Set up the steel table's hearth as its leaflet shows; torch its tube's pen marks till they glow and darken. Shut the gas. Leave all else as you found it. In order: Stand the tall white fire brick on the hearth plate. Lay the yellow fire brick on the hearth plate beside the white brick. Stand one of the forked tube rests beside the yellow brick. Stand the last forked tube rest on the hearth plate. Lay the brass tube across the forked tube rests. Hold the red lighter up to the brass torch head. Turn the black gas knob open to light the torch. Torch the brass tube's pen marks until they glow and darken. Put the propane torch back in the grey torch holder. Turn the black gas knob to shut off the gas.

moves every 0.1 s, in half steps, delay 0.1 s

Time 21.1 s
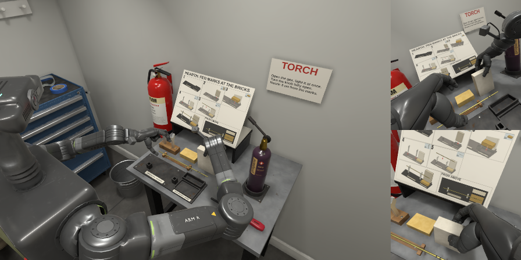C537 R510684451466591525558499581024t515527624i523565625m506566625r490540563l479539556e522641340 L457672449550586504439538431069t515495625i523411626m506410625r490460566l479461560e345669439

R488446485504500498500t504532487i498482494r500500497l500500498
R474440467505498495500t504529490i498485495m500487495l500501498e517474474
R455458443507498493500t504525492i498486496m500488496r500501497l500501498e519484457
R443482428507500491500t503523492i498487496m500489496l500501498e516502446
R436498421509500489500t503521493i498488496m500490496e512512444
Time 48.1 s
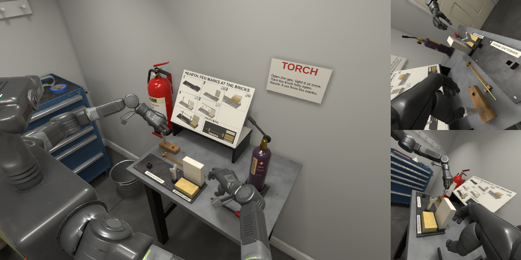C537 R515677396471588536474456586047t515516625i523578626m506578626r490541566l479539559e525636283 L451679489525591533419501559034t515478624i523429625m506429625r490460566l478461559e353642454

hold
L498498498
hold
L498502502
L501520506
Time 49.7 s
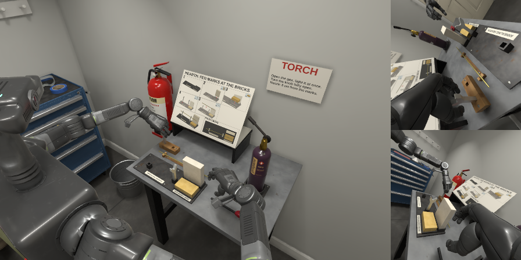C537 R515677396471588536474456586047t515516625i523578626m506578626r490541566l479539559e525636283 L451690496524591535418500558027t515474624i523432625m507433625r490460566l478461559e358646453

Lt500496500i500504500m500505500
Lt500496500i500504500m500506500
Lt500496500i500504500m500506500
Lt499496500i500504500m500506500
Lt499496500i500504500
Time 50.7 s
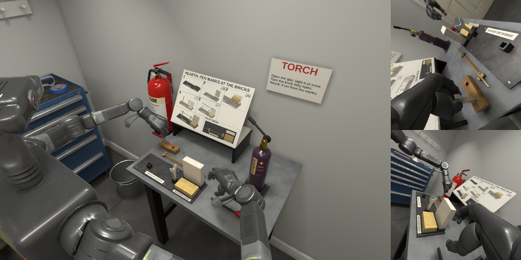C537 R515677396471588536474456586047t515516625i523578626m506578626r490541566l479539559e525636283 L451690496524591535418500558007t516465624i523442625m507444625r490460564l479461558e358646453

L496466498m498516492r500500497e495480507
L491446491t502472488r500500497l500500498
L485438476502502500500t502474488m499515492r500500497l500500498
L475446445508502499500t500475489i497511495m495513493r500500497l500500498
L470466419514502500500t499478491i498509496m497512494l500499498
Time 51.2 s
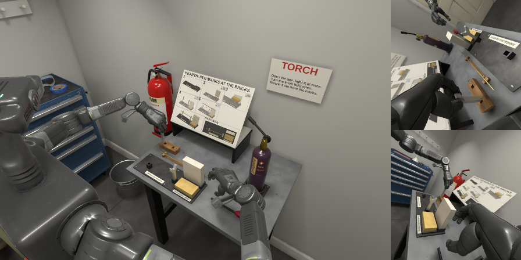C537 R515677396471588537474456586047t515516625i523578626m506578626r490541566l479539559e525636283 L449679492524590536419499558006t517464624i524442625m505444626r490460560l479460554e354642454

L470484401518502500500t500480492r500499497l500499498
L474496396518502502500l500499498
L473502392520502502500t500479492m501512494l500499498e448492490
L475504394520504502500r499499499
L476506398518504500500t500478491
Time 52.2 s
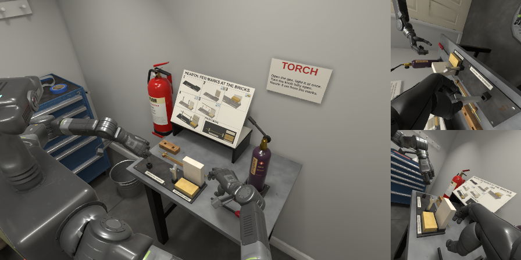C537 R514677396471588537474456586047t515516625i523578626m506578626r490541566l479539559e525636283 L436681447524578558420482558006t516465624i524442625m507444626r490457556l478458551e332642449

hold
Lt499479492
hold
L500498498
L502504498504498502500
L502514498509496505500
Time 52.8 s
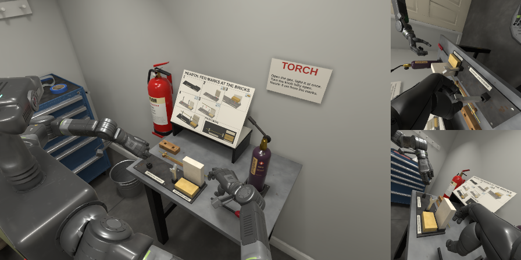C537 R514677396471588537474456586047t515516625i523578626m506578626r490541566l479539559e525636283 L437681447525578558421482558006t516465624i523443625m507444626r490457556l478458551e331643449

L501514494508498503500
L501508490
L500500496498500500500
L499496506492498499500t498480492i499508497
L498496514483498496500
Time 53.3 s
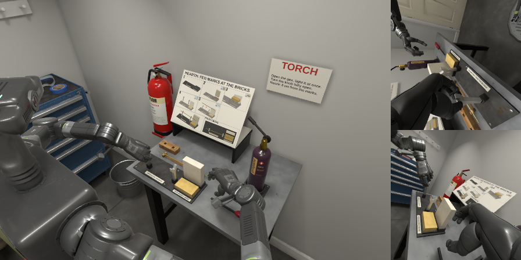C537 R515677396471588537474456586047t515516625i523578626m506578626r490541566l479539559e525636283 L437684446522576561420478556006t516465624i523443625m507444626r490457556l478458551e334645449

L494496521477498495500
L493496523475498495500
L495496525475498495500
L497498523477498497500
L494500521479500496500
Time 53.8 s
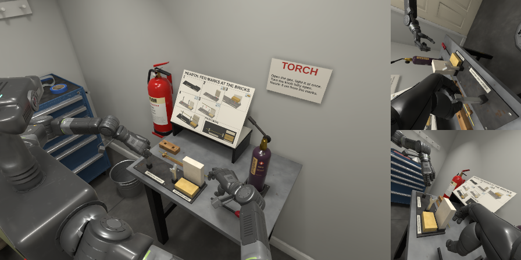C537 R514677396471588537474456586047t515516625i523578626m506578626r490541566l479539559e525636283 L436684451524585546419492558006t516465624i524443625m507444626r490457556l478458551e330643449

L496508515486500498500
L497518506
L498522500
L498520500
L498512498
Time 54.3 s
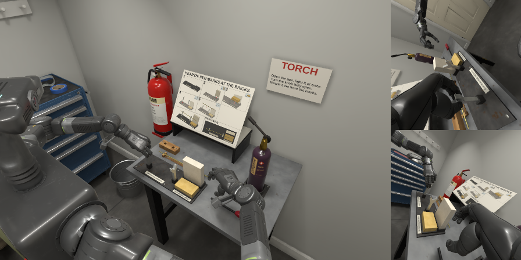C537 R514677396471588537474456586047t515516625i523578626m506578626r490541566l479539559e525636283 L436687454525590537418499558006t516465624i524443625m507444626r490457556l478458551e329643448

L498504498
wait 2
Lt499485495i499505498m499509496
Lt500496499i500501500m500503499
Lt500501500i500499500m500499500
Lt500501500i500499500m500499500
Lt500501500i500498500m500498500
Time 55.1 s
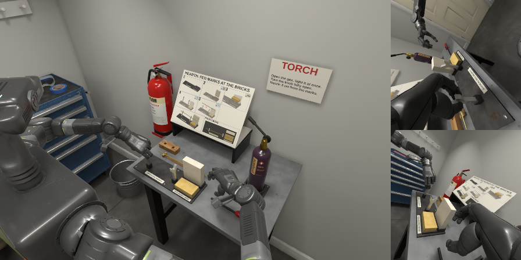C537 R514677396471588537474456586047t515516625i523578626m506578626r490541566l479539559e525636283 L436689454525589537418499558010t516467624i524442625m507443626r490457556l478458551e329644448

Lt500502500i500497500m500498500
Lt500506499i500493500m500492499r500501502l500501501
Lt500507499i500492500m500490499r500502504l500502504
Lt499505500r500503505l501503504
Li500497501m499496500r500501506l501501505
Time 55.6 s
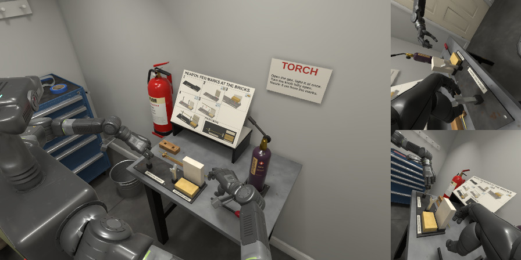C537 R514677396471588537474456586047t515516625i523578626m506578626r490541566l479539559e525636283 L436689454525589537418499558024t516473624i524434625m507433625r490458559l478460553e329644448

L498494500m499499500
L498470498r500499503l500500503
L504450498498494496500r500500502
L523454505493476491500r500500502l500500502
L544472515486458486500e525506507
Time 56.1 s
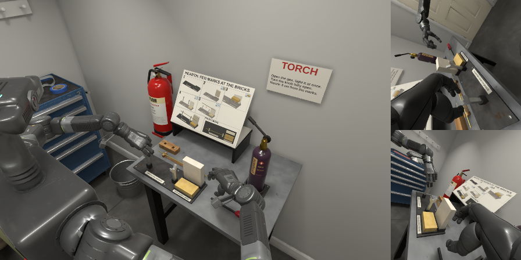C537 R514677396471588537474456586047t515516625i523578626m506578626r490541566l479539559e525636283 L437683454525589537416501554028t515475624i524432626m506431625r490459564l478461558e329642448

L557490523482446480500r500501501
L563502525481442478500r500501501
L563510521481442478500
L560514517482440480500
L558520513482438482500
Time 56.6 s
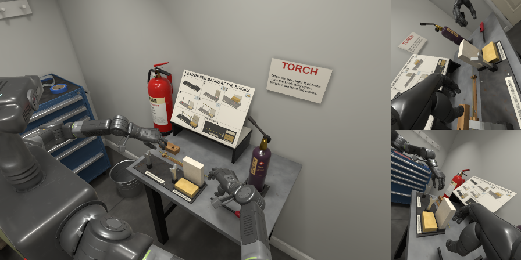C537 R515677396471588536474456586047t515516625i523578626m506578626r490541566l479539559e525636283 L453682459523591533403523505028t515475624i524432626m506431625r490460566l478461559e339650449

L557524507482440484500
L555530502480438486500
L552534498480438488500
L552540496478438488500
L547540492480442488500
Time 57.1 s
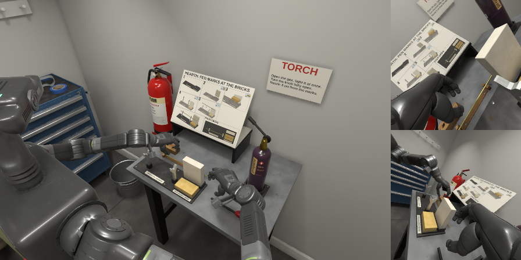C537 R515677396471588536474456586047t515516625i523578626m506578626r490541566l479539559e525636283 L468690460518595527420530448028t515475624i524432626m506431625r490460566l478461559e360668441

L538534494483450492500
L528526495487462493500e559518471
L514512496494480497500
hold
hold
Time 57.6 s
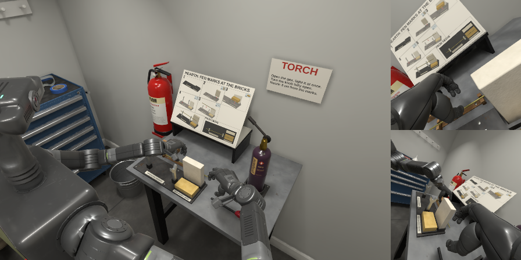C537 R515677396471588537474456586047t515516625i523578626m506578626r490541566l479539559e525636283 L476697459515597521444526421028t515475624i524432626m506431625r490460566l478461559e377676432

hold
hold
hold
L498524502i500501500
L501548506t501495499i499504499m500502499r500500499
L501560508t500498500i500501500m500502500r499500500
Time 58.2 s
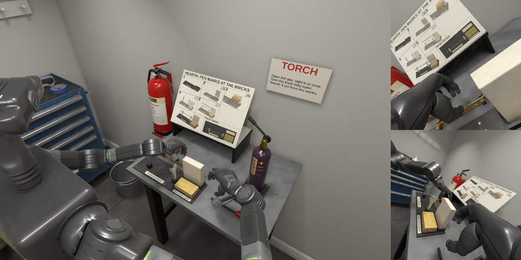C537 R515677396471588537474456586047t515516625i523578626m506578626r490541566l479539559e525636283 L476699459515597521444526421028t515475624i524432626m506431625r490460566l478461559e377676431

L501552506500500500500t500495499i499503499r500500499
L500532502t501490498i499505499m500505499r500500498l501500498
L500510500t500501500i500499500m500501500r500500501l501500500
L498498500t500504501r500500501
Lm500498501
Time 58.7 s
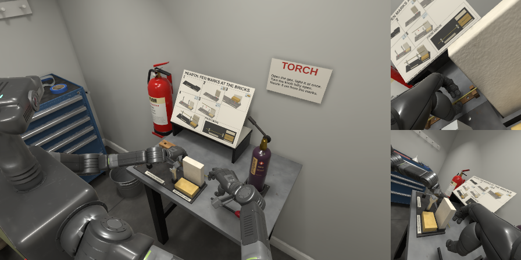C537 R515677396471588537474456586047t515516625i523578626m506578626r490541566l479539559e525636283 L477710460515597521444526421015t516467623i523437625m506436624r490460565l479461558e377679428

hold
hold
Lt500495500i500504500m500505500
Lt500495500
Li500504500m500505500
Lt500497500i500504500m500505500
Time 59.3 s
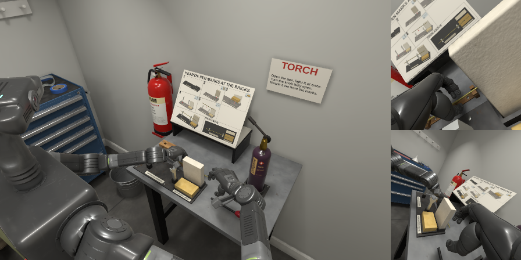C537 R515677396471588537474456586047t515516625i523578626m506578626r490541566l479539559e525636283 L477710460515597521444526421016t515469624i524437625m506438625r490460566l479461559e376679429

Lt500497500i500504500m500505500
Lt500497500i500505500m500505500
Lt500496500i500505500m500505500
Li500505500m500505500
Lt500496500i500505500m500505500
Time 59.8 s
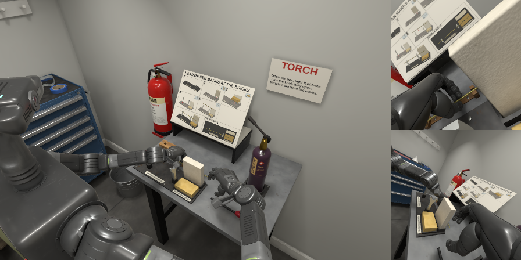C537 R515677396471588537474456586047t515516625i523578626m506578626r490541566l479539559e525636283 L477710460515597521444526421005t515464624i524443625m506445626r490460566l479461559e376679429

Lt500501500i500505500m500500499
Lt500496499i499501499m500503498r500500499l500500499
Lt500495498i499500499r500500497l500500498
L498494500t500493498i500500499m500504499l500500497
L498482500i500502499r500500497
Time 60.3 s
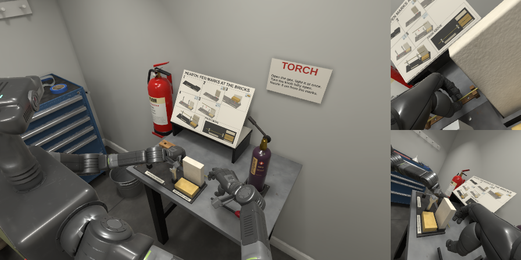C537 R515677396471588537474456586047t515516625i523578626m506578626r490541566l479539559e525636283 L477710460515597521444526421002t515464624i523446625m506447625r490460565l479461558e376679429

L498460498t500495499r500499498l500499498
L496438498e508480517
L496418498e513472523
L496406496e517468524
L496400496
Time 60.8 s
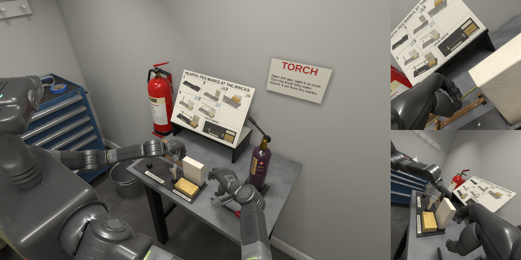C537 R515677396471588537474456586047t515516625i523578626m506578626r490541566l479539559e525636283 L477698460515597521444526421001t515463625i524446625m507447626r490459562l478460556e378676432

L496398496
L486404484502500498500
L473420461507500495500
L459446440513498492500
L449476423517498488500e471520493
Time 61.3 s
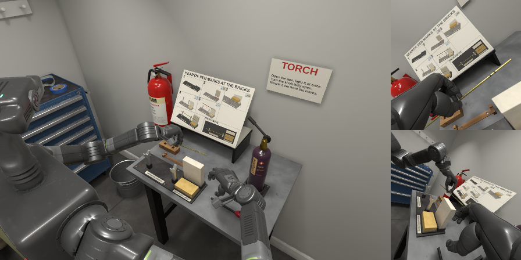C537 R515677396471588536474456586047t515516625i523578626m506578626r490541566l479539559e525636283 L474673456517596523444529422001t515463625i524446625m507447626r490459562l478460556e381669436

L444506420519500488500
L444528422519500488500
L458544438515500488500
L478554468511500493500
L493546489506500497500
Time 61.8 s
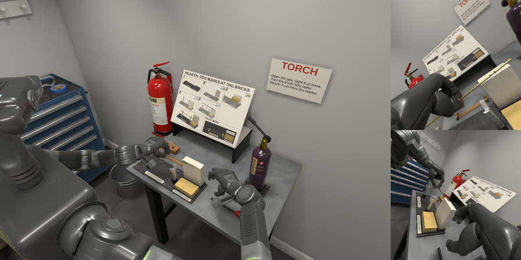C537 R514677396471588537474456586047t515516625i523578626m506578626r490541566l479539559e525636283 L462674437527588538449547428001t515463625i524446625m507447626r490459562l478460556e371678432

L498524498
Lt501494498i500501500r500499499
hold
L498500500
hold
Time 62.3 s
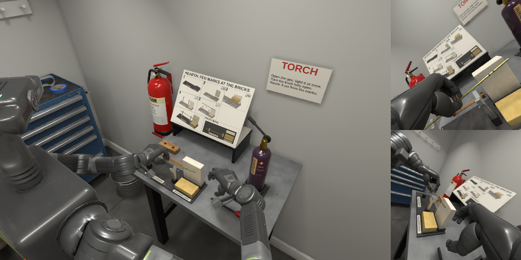C537 R515677396471588537474456586047t515516625i523578626m506578626r490541566l479539559e525636283 L461680436528587541450550429001t516463624i524445626m507447626r490459561l478460555e367680430

hold
hold
L498500502
hold
hold
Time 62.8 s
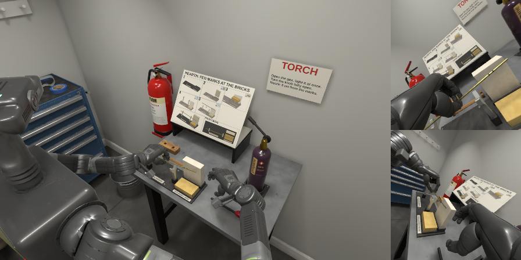C537 R515677396471588537474456586047t515516625i523578626m506578626r490541566l479539559e525636283 L461681436528587541450550429001t516463624i524445626m507447626r490458561l478460555e367680429

hold
L498512498502504502500e493496507
L498524496505510505500
L496528498507512507500
L496526498507510507500
L498516500502506504500
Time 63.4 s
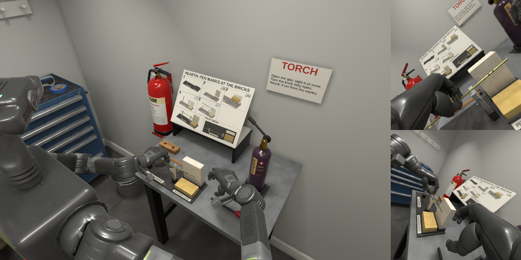C537 R515677396471588537474456586047t515516625i523578626m506578626r490541566l479539559e525636283 L461685435528587542444550434001t516463624i524445626m507447626r490458561l478460555e364680431

hold
hold
hold
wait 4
Ri500501500m500499499
Rt500494501i499508501m499489495
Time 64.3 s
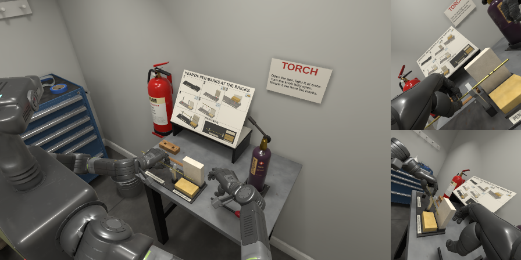C537 R515677396471588537474456586047t515516625i523578626m506577626r490541566l479539559e525636283 L461687435527587542442550436001t516463624i524445626m507447626r490458561l478460555e363680431

Rt500484501i496518501m499475480
Rt500476499i493523498m499469461
Rt500479498i494518497m500481462
Rm501493476
Ri498504499m501499489
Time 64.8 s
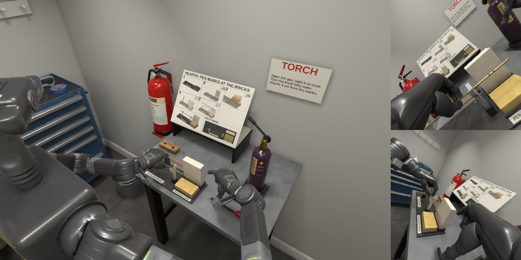C537 R515677396471588537474456586069t515490624i516604624m505544583r490541566l479539559e525636283 L461687435527587542442550436001t516463624i524445626m507447626r490458561l478460555e363680431

Rm501499494
Rt500499500m500500496
R498484498500494498500t500508501i500495501 L498498500498500502500t500497499m500501499
R498458496497486494500t500514501i500490501m500500499 L498496500495500505500t500501500i500501500m500501500
R497432492493478489500t500515501i500488501 L498496500493500505500i500499500m500499500
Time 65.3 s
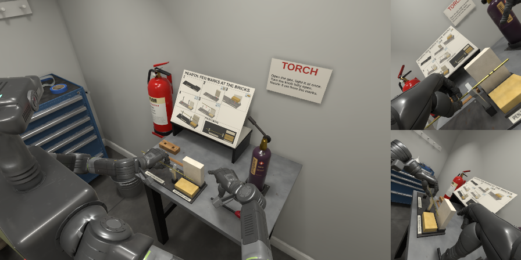C537 R515675395470589535471456585064t515493624i515600626m506544575r490541566l479539559e525636283 L461687435526587541441548435002t516463624i524446626m507447626r490458561l478460555e363680431

R497410490490470485500t500512500i500491499 L498496502491500505500t500501500i500498500m500498500
R495398489490466485500t500513500i500491499 L496484500493500505500t500502500i500497500m500497500
R495396489490464485500t500507500i500489500 L491460493t500503500i500496500m500497500
R495404489492468485500t500506500i500493500e516472550 L493444475498510504500t500508500i500491500m500489500r500500502l500500501
R495422491492474487500t500504500i500495500 L503446453499526512500t500512500i500487500m500485500r500501503l500500502e531474521
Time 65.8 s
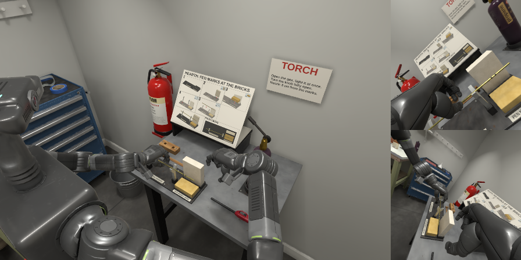C537 R514651392475595520443469576036t515512624i515582625m506544574r490541566l479539559e528632292 L460682434523590536439542433009t516467625i524442626m507443626r490458561l478460555e366678432

R495446493495482491500t500503500i500496500 L515458436500542518500t499516500i500484500m500483500r500502503e535468522
R498476496498492496500t500503500 L524478429501554522500t499518500i500483500m500483500r500501503l500500502
Rt501507499i501491499m500500499r500500499 L531496424499560524500t500518500i500483500m500483500
Rt500501500i500499500m500499500r500499500 L534502428499562522500t500518500i499483500m500483500
Rm500499500 L536508431496564521500t500518499i499483499m499483499r500500501l501501501
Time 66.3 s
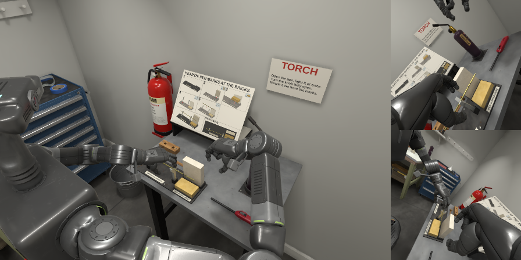C537 R514642391478596515433474570025t515519624i516574625m506544574r490541566l479539559e530627298 L466675416519595526409527468061t515492625i524416626m507416626r490460565l478460558e375671436

Rm500500501 L539516439496564521500t500515499i499488500m499484499
Rm500501500 L546524444496564519500t500508499
L549532452494562517500t500503500i500495500m500495500
L553540455492564517500
L556546459492564515500
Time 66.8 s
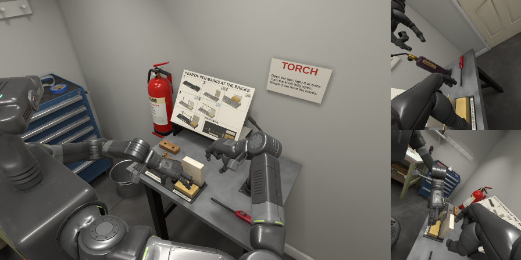C537 R514642391478596515433474570029t515516624i515577625m506544574r490540566l479539559e530627298 L478682400513598513404509525096t515509624i523398626m506397625r490460566l479461559e385665438

L556548461492564515500
L556550461492564515500
L552546464491558513500
L541536469493548509500e568474464
L524522481495532505500e548472478
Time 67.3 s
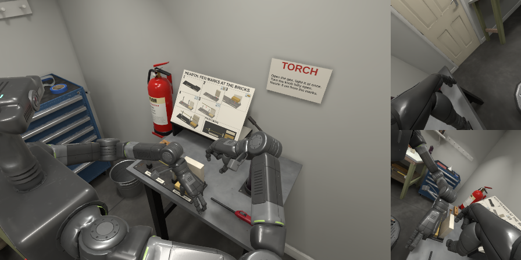C537 R514642391478596515433474570029t515516624i515577625m506544574r490540566l479539559e530627298 L493695388502600501432500573096t515509624i523398625m506397625r490460566l479461559e403660431

L509508493498514502500e523484491
hold
hold
R496496500
hold
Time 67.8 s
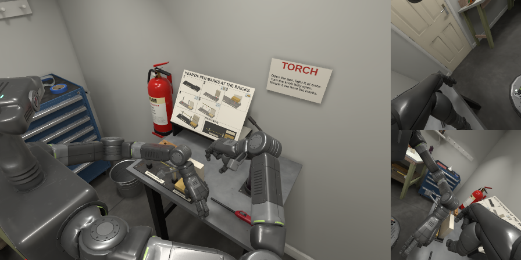C537 R514642391478596515433474570029t515516624i515577625m506544574r490540566l479539559e530627298 L495697387500600500440500580096t515509624i523398625m506397625r490460566l479461559e409656429

hold
hold
R496498500
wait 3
B500498501
B502492503
B503483505
B505473508
